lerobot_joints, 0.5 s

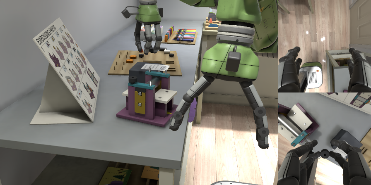R joints -36 10 85 19 118 150 -152, 475 91 977, -1 0 -100, 59 -81 0, 36, tips 19 -26 146, 18 26 146, -18 19 147, -18 -18 147. L joints 69 -16 87 53 125 141 -127, 245 629 969, 8 23 -97, 99 -7 7, 126, tips 18 74 147, 18 -74 147, -18 -74 147, -18 74 147. Torso joints 671. Base. Camera 276 1134 1229, 20 -91 -36, -98 -22 0
{"right_j1.pos": -36.1, "right_j2.pos": 10.1, "right_j3.pos": 84.7, "right_j4.pos": 18.6, "right_j5.pos": 117.9, "right_j6.pos": 150.4, "right_j7.pos": -152.1, "right_grip.pos": 28, "right_thumb_x.pos": 18.7, "right_thumb_y.pos": -25.9, "right_thumb_z.pos": 146.4, "right_index_x.pos": 18.4, "right_index_y.pos": 25.7, "right_index_z.pos": 146.4, "right_middle_x.pos": -18.4, "right_middle_y.pos": 19.0, "right_middle_z.pos": 147.2, "right_ring_x.pos": -18.4, "right_ring_y.pos": -18.3, "right_ring_z.pos": 146.7, "left_j1.pos": 69.0, "left_j2.pos": -16.3, "left_j3.pos": 87.0, "left_j4.pos": 53.0, "left_j5.pos": 125.3, "left_j6.pos": 140.8, "left_j7.pos": -127.2, "left_grip.pos": 100, "left_thumb_x.pos": 18.4, "left_thumb_y.pos": 74.0, "left_thumb_z.pos": 146.6, "left_index_x.pos": 18.4, "left_index_y.pos": -74.1, "left_index_z.pos": 146.5, "left_middle_x.pos": -18.4, "left_middle_y.pos": -74.1, "left_middle_z.pos": 146.5, "left_ring_x.pos": -18.4, "left_ring_y.pos": 74.1, "left_ring_z.pos": 146.5, "t1.pos": 671.5, "forward.pos": 0.0, "left.pos": 0.0, "turn_left.pos": 0.0}

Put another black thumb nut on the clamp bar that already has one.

{"right_j1.pos": -46.7, "right_j2.pos": 24.7, "right_j3.pos": 70.5, "right_j4.pos": 15.1, "right_j5.pos": 123.6, "right_j6.pos": 143.6, "right_j7.pos": -157.7, "right_grip.pos": 28, "right_thumb_x.pos": 18.8, "right_thumb_y.pos": -25.9, "right_thumb_z.pos": 146.3, "right_index_x.pos": 18.4, "right_index_y.pos": 25.8, "right_index_z.pos": 146.3, "right_middle_x.pos": -18.4, "right_middle_y.pos": 11.2, "right_middle_z.pos": 145.0, "right_ring_x.pos": -18.4, "right_ring_y.pos": -9.9, "right_ring_z.pos": 144.0, "left_j1.pos": 69.0, "left_j2.pos": -16.3, "left_j3.pos": 87.0, "left_j4.pos": 53.0, "left_j5.pos": 125.3, "left_j6.pos": 140.8, "left_j7.pos": -127.3, "left_grip.pos": 100, "left_thumb_x.pos": 18.4, "left_thumb_y.pos": 74.0, "left_thumb_z.pos": 146.6, "left_index_x.pos": 18.4, "left_index_y.pos": -74.1, "left_index_z.pos": 146.5, "left_middle_x.pos": -18.4, "left_middle_y.pos": -74.1, "left_middle_z.pos": 146.5, "left_ring_x.pos": -18.4, "left_ring_y.pos": 74.1, "left_ring_z.pos": 146.5, "t1.pos": 671.5, "forward.pos": 0.0, "left.pos": 0.0, "turn_left.pos": 0.0}
